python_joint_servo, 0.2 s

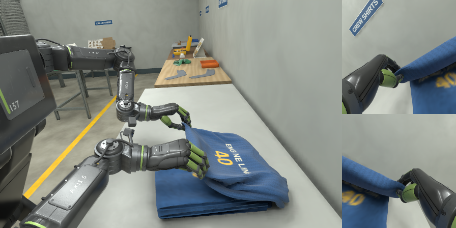R joints 41 39 -73 117 -26 -70 89, 534 -111 160, 65 8 -76, 76 -6 65, 3, tips 12 43 122, 22 61 126, 3 61 127, -13 52 122, -27 53 109. L joints 79 37 -118 117 -15 -83 120, 531 120 155, 64 -5 -76, -77 -7 -64, 0, tips 19 -44 122, 20 -62 126, 3 -57 125, -12 -53 121, -27 -54 109. Torso joints 474. Base. Camera 463 -515 503, 3 91 -41, 99 -7 -8
right.servo_j([0.723, 0.687, -1.267, 2.038, -0.448, -1.229, 1.557])
right.gripper.move(0.003)
right.move_thumb(0.012, 0.043, 0.122)
right.move_index(0.022, 0.061, 0.126)
right.move_middle(0.003, 0.061, 0.127)
right.move_ring(-0.013, 0.052, 0.122)
right.move_little(-0.027, 0.053, 0.109)
left.servo_j([1.378, 0.650, -2.064, 2.044, -0.264, -1.444, 2.091])
left.gripper.move(0.000)
left.move_thumb(0.019, -0.044, 0.122)
left.move_index(0.020, -0.062, 0.126)
left.move_middle(0.003, -0.057, 0.125)
left.move_ring(-0.012, -0.053, 0.121)
left.move_little(-0.027, -0.054, 0.109)
torso.move(0.474)
base.move(0.000, 0.000, 0.000)

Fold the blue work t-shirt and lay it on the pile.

right.servo_j([0.681, 0.693, -1.282, 2.054, -0.499, -1.240, 1.579])
right.gripper.move(0.000)
right.move_thumb(0.019, 0.068, 0.109)
right.move_index(0.020, 0.040, 0.118)
right.move_middle(0.005, 0.047, 0.121)
right.move_ring(-0.013, 0.051, 0.121)
left.servo_j([1.347, 0.644, -2.086, 2.057, -0.302, -1.481, 2.109])
left.move_thumb(0.019, -0.068, 0.109)
left.move_index(0.020, -0.040, 0.117)
left.move_middle(0.005, -0.049, 0.121)
left.move_ring(-0.013, -0.053, 0.121)
